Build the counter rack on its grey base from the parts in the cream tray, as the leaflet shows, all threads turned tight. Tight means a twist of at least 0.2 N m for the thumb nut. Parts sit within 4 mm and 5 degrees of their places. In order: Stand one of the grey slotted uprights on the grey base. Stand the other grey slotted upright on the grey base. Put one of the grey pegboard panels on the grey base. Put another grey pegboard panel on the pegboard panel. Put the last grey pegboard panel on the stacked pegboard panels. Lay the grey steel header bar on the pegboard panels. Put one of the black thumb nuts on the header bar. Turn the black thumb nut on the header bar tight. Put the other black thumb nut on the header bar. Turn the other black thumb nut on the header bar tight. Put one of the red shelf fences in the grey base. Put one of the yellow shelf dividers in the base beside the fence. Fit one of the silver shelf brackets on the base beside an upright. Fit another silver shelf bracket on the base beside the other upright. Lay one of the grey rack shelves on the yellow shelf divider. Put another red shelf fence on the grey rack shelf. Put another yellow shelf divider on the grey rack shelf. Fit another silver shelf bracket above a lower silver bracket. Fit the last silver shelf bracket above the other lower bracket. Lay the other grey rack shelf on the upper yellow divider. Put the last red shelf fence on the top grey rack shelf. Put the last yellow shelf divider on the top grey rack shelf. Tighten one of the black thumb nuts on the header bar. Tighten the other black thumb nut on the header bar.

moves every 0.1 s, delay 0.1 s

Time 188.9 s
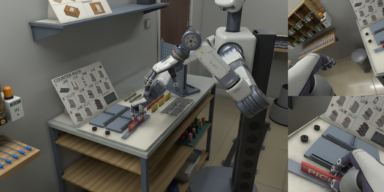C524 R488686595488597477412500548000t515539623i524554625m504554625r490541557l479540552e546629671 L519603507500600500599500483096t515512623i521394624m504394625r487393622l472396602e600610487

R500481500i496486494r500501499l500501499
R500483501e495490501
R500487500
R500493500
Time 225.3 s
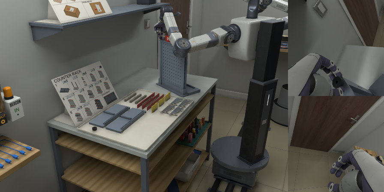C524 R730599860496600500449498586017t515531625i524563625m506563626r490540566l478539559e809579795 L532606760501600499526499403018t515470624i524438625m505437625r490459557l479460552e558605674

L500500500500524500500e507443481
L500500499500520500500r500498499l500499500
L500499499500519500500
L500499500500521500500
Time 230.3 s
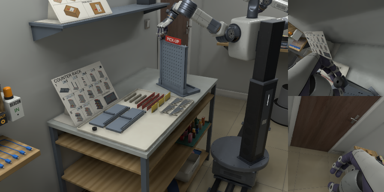C524 R730600860496600499449498586017t515531625i524563625m506563626r490540566l478539559e809579794 L532606760500600500595500531019t516470624i524435626m506438625r490460564l479461558e565550685

L500500500500525500500t500486496i499510497m500507497r500500497l500500498
L500500501500520500500t500487496i499508498m500506498l500500498
L501500501500519500500r500500497l500499498
L500500500500519500500i498508498l500499498
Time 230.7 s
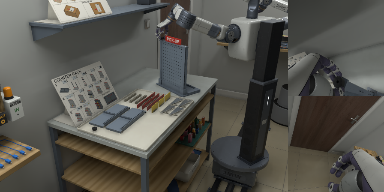C524 R730599860496600500449498586017t515531625i524563625m506563626r490540566l478539559e809579795 L532606760500600500600500490018t516470624i524436625m506438625r491460561l479461555e563564674

L499500499501526500500r500499497l500499498
L499500499501539500500
L500500499500550500500r499499498l500499498e488596504
L500501500500556500500
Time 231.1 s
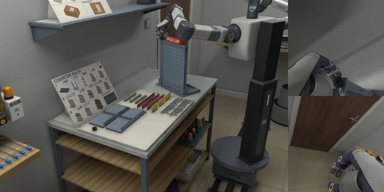C524 R730599860496600500449498586017t515531625i524563625m506563626r490540566l478539559e809579795 L532605760500600500589500455018t516470624i524436626m506438625r491459558l479459553e560582669

L500501500500558500500
L500500500500559501500t500485495i499509497r500498499
L501500500500554501500t500483495i499510497m500507497
L500500500500545501500t500481494i498511497m500508497e502457487
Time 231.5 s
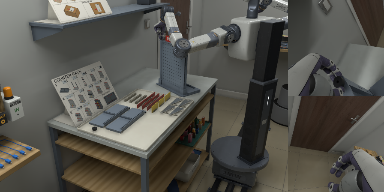C524 R730599860496600500449498586017t515531625i524563625m506563626r490540566l478539559e809579794 L532606760501600500533500406018t515470624i524436626m506438625r490459556l478458551e558606674

L500500498500537500500t501481494e510424479
L499500498500533500500
L500500500500530500500
L500500503500529501500
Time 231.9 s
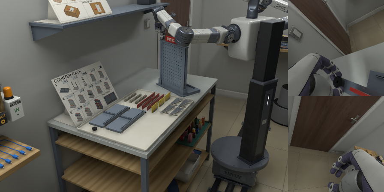C524 R730599860496600500449498586017t515531625i524563625m506563626r490540566l478539559e809579795 L532606759500600500479500402018t515470624i524436626m506438625r490457556l478458551e561582669

L499500502501521500500
hold
L500500499500502500500
hold
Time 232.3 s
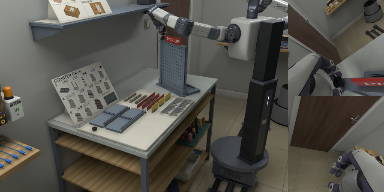C524 R730599860496600500449498586017t515531625i524563625m506563626r490540566l478539559e809579795 L532606760501600501452501412018t515470624i524436626m506438625r490457556l478458551e560572673

L501500500
hold
hold
hold
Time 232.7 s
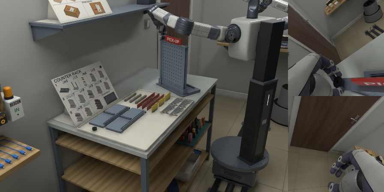C524 R730599860496600500449498586017t515531625i524563625m506563626r490540566l478538559e809579795 L532606760500600500453500412018t515470624i524436626m506438625r490457556l478458551e560572673

L500501500
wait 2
L500501500500499500500t501484495i499510497m500507497
L500501500500497500500t500493498i499504499m500503499
L500501499500488500500t500501500i500499500m500499500
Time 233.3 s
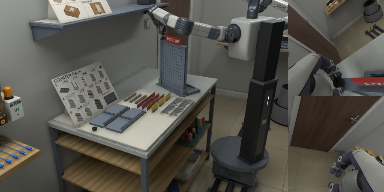C524 R730599860496600500449498586017t515531625i524563625m506563626r490540566l478539559e809579795 L532606760500600500453500412018t515470624i524436626m506438625r490457556l478458551e560572673

L500501499499477500500t500503500i500497500m500497500
L500501499499468500500t501504500i500495500m500495500e496554490
L500501500500463500500t501505500i500495500m500493500r500500503l500501501e491579502
L500500501501457500500t501503500m500495500r500501504l500502505
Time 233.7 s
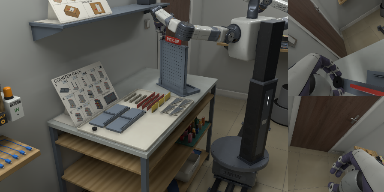C524 R730599860496600500449498586017t515531625i524563625m506563626r490540566l478539559e809579795 L532606760500600499478499403024t514473624i524433626m506435625r490457556l478458551e560582669

L500499502500450500500t500501500i500499500m500498500r500502507l500501504
L500499500499444500500
L501499500499442501500r500499503l501500502
L501499500500442501500r500500502
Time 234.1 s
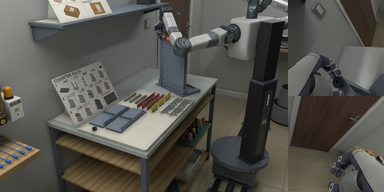C524 R730599860496600500449498586017t515531625i524563625m506563626r490540566l478539559e809579795 L532606760501600500541500409031t515476624i524430626m506430625r490459563l478460555e559604672

L500500500500442500500r500500502l500500502
L499500500500443500500l500500502e512398502
L500500500500443500500r500501501
L501500502501443500500r500501501
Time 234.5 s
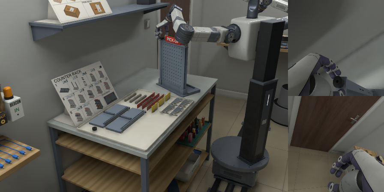C524 R730599860496600500449498586017t515531625i524563625m506563626r490540566l478539559e809579795 L532606760500600499593500464031t515476624i524430626m506430625r490459565l478460558e561577670

L500499503501442500500l500501501
L499500502500444500500
L499500501500453500500
L500500500500466500500
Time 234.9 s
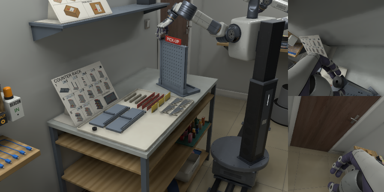C524 R730599860496600500449498586017t515531625i524563625m506563626r490540566l478538559e809579795 L532606760500600500592500539031t515476624i524430626m506430625r490460566l478461559e565549687

L500499500500482500500l501500500
L500499499500493500500
hold
hold
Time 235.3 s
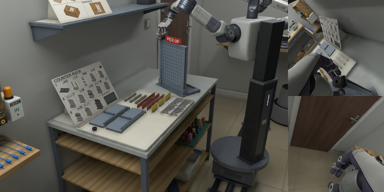C524 R730599860496600500449498586017t515531625i524563625m506563626r490540566l478539559e809579795 L532606760500600500575500566031t515476624i524430626m506430625r490460566l479461559e566544697

hold
hold
L500500500500501500500t500496500i500506500m500505500
L500500500500502500500
L500500500500503500500t500496500i500507500m500505500
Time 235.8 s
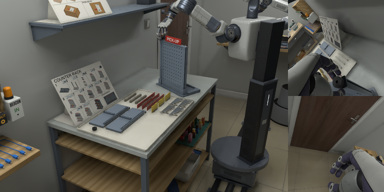C524 R730599860496600500449498586017t515531625i524563625m506563626r490540566l478539559e809579795 L532606760500600500576500565026t515474624i524433626m506433625r490460566l479461559e566544696

L500500500500504500500t500496500i500507499m500505500
L500500500500512500500t500501500i500502499m500505500
L500500500500523500500t500497499i499503499m500501499
L500501499500539500500t501488497i499506498m500503498r500500498l500500499
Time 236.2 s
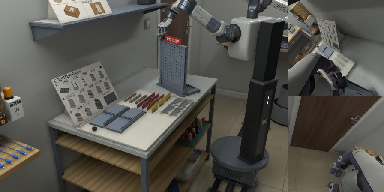C524 R730599860496600500449498586017t515531625i524563625m506563626r490540566l478539559e809579795 L532606760500600500580500559021t515474625i524438626m506437626r490460566l479461559e566545694

L500500499500550500500t500484496i499508498m500504498r500500497l500500497
L500500499501556500500m500505498l501500497e491561446
L500500499501557500500t500485496i498509497m500506497r500500497
L500500499500556500500t500484495i498510497m500508497r500500497l501499498
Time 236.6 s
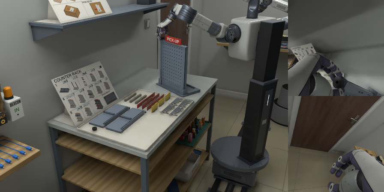C524 R730599860496600500449498586017t515531625i524563625m506563626r490540566l478539559e809579795 L532606760500600500600500502019t516472624i525438626m506437625r490460563l479461557e563559677

L500500500500557501500t501482495i498511497l500500498
L500500501500557500500t501481494m499508497r500500497l500500498e489598509
L500500501500558500500l500500498
L499500499499558501500m499509496r500499497l500499498
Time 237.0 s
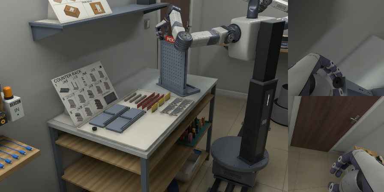C524 R730599860496600500449498586017t515531625i524563625m506563626r490540566l478539559e809579794 L532606760500600501573500432018t516471624i525439626m506437625r490460560l479461554e558598671

L501500499500558501500
L500500500500550501500e500475494
L500500499500541500500r499499499l500499499
L499500499500535500500
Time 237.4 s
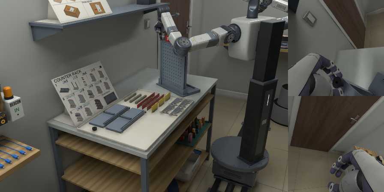C524 R730599860496600500449498586017t515531625i524563625m506563626r490540566l478539559e809579794 L532606760500600500508500400018t516471624i525439626m506438625r491459558l479460552e558601673

L499499498500531500500
L500500502501531500500m500508497r500499499l500499499
L499500502501525500500
L499500502500514500500
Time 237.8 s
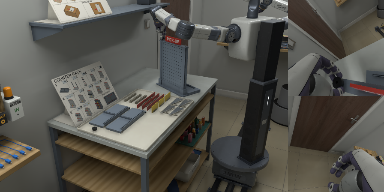C524 R731599860496600500449498586017t515531625i524563625m506563626r490540566l478539559e809579794 L532606760500600500463500407018t516471624i525439626m506438625r490459557l478459552e561575671

hold
hold
hold
L500500500500499500500t500485495i498508497m500507497r500499500
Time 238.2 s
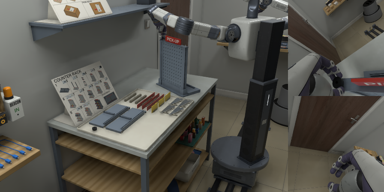C524 R730599860496600500449498586017t515531625i524563625m506563626r490540566l478539559e809579794 L532606760500600500452500412018t515471624i525439626m506437625r490458556l478458551e560571674

L500500500500497500500t500494499i499503499m500503499
L500499499500488500500t500501500i500499500m500499500r500501500
L500500499500477500500t501503500i500497500m500497500r500501500
L501501499500466500500t501504500i500495500m500495500e496561488
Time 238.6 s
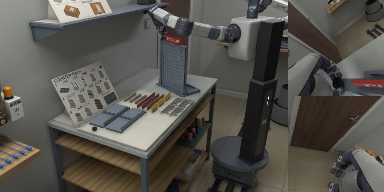C524 R730599860496600500449498586017t515531625i524563625m506563626r490540566l478539559e809579794 L532606760500600500458500409020t515473624i524438626m506437625r490458556l478458551e560573672

L501500500500459500500t500505500i500492500m500495500r500501502l500501501e492580502
L500500501500452500500t500501500i500494500r500501506l501502505
L499500501499446500500l500502504
L500500500499442500500t500499500i499500500l501502504
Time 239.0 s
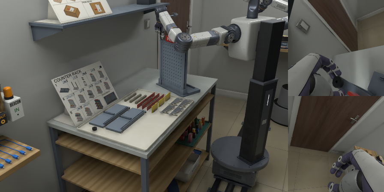C524 R730599860496600500449498586017t515531625i524563625m506563626r490540566l478539559e809579795 L532606760500600500518500402031t515476624i524430626m506431626r490460560l479460554e558603672

L501499499499441501500r500500502l501502503
L501499500500441501500r500500502
L500500500500441500500r500500502l500500502e507415495
L500500501500441500500r500500502
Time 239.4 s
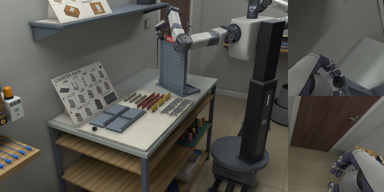C524 R730599860496600500449498586017t515531625i524563625m506563626r490540566l478539559e809579795 L532606760500600500577500436030t515476624i523431626m506430626r490460563l479462557e559594670

L501500502500442500500r500500502
L500499502500442500500l500499501
L500500502501442500500e506443553
L499500501501447501500
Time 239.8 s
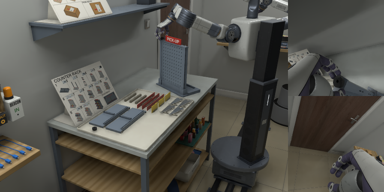C524 R731599860496600500449498586017t515531625i524563625m506563626r490540566l478539559e809579795 L532606760500600499600500509030t515476624i523431626m506430626r490460566l479461559e563557679

L499500501500458501500
L499500500500473500500e505481528
L500499500500487500500
L501499499
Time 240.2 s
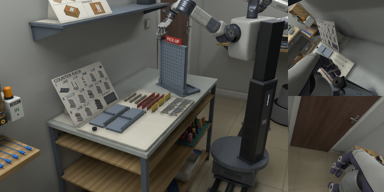C524 R730600860496600500449498586017t515531625i524563625m506563626r490540566l478539559e809579795 L532606761500600500578500563030t515476624i523431626m506430626r490460566l479461559e565545695

hold
hold
hold
hold
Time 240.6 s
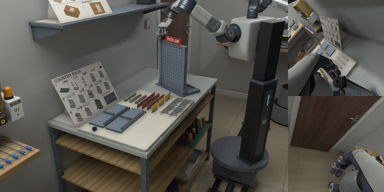C524 R730599860496600500449498586017t515531625i524563625m506563626r490540566l478539559e809579795 L532606760499600500575500566030t515476624i523431626m506430626r490460566l479461559e566544696

L500500500500501500500t500496500i500506500m500505500
L500500500500502499500
L500500500500503499500t500496500i500506500m500506500
L499500500500504500500t500496500i500501499m500506499
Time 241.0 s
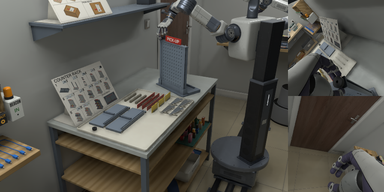C524 R730599860496600500449498586017t515531625i524563625m506563626r490540566l478538559e809579795 L532606760500600500576500565024t515473624i524435626m506434626r490460566l479461559e565544696

L500500500500512500500t500501500m500506499
L500500500500523500500t500497499i500504499m500501499
L500500499501538500500t500489497i499508498m500503498r500500498l500500498
L500500499501550500500t500487497i499507499m500503498r500500497l501500497
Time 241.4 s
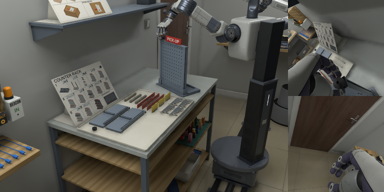C524 R730600860496600500449498586017t515531625i524563625m506563626r490540566l478539559e809579795 L532606760500600500586500552021t516473624i524436625m506438625r490460566l479461559e565546692

L500500498500556500500t500487496i499507498m500505498
L500500499500557500500t500485496i499508498m500506498r500500497l501499498
L500500500500556500500i499509498r500500497l501500498
L500500501500554501500t500482495i498511497m500508497l500500498
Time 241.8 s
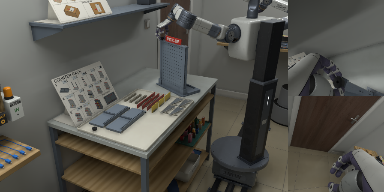C524 R730599860496600500449498586017t515531625i524563625m506563626r490540566l478539559e809579794 L532606760501600500599499483019t516471624i524437625m506438625r490460563l479460556e563566672

L500500501500555501500t500482494r500500497l500500498e487605510
L500500501500557500500i498511496l500500498
L500501499500558500500r500499497l500499498
L501500499500557500500
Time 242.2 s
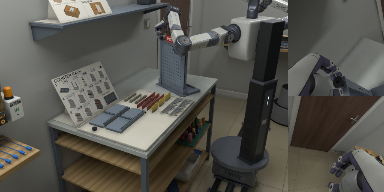C524 R730599860496600500449498586017t515531625i524563625m506563626r490540566l478539559e809579795 L532606760500600500561500421018t516471624i524437626m506438625r491460559l479460554e558603673

L501500499500547501500e498485500
L500500500500534501500r499499499l500499499e501466490
L499500499500525500500e508446481
L499500498500521500500
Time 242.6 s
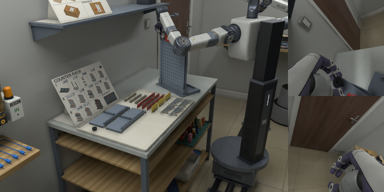C524 R730599860496600500449498586017t515531625i524563625m506563626r490540566l478538559e809579795 L532606760500600500501500400018t515471624i524438625m506438625r490459557l479459552e558600673

L500500500500520500500r500499499
L500500501500521500500
L500500501500525500500
L499500501501523500500
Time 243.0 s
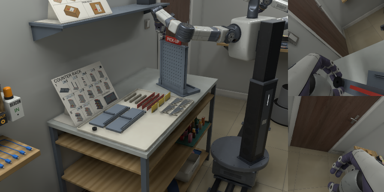C524 R730599860496600500449498586017t515531625i524563625m506563626r490540566l478539559e809579794 L532606760500600500472500404018t515471624i524438625m506438625r490458556l478458551e561578670

L500500501501515500500
hold
hold
hold
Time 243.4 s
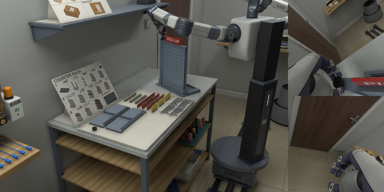C524 R730599860496600500449498586017t515531625i524563625m506563626r490540566l478538559e809579794 L532606760500600501452501412018t515471624i524438625m506438625r490458556l478458551e560572673

hold
hold
L500499500499499500500t501489497i499507498m500505498
L500499500499496500500t500498500i500501500m500501500
L500500499500487500500t500502500i500498500m500498500
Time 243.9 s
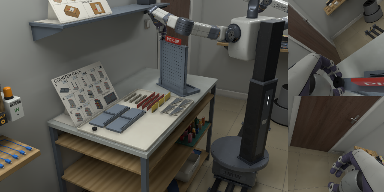C524 R730599860496600500449498586017t515531625i524563625m506563626r490540566l478538559e809579794 L532606760500600500454500411019t515472624i525437625m506438625r490458556l478458551e560572673

L501500499500477500500t500503500i500496500m500496500
L501501498500468500500t500504500i500495500m500495500e497555488
L500501500499462500500m500497500e492579502
L500500502500456500500t500501500
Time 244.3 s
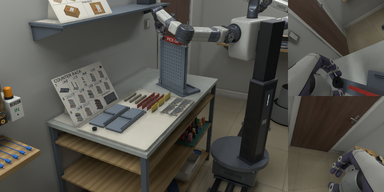C524 R730599860496600500449498586017t515531625i524563625m506563626r490540566l478539559e809579795 L532606759500600500484500401027t515475624i525433626m506433625r490458556l478458551e560582669

L499500502500449500500i500499500m500499500r500500501
L500500500499443500500i499499500m500498500r500502503l500501504
L501499499499441501500r500502506l500501503
L501498499500442501500r500501504l501503504
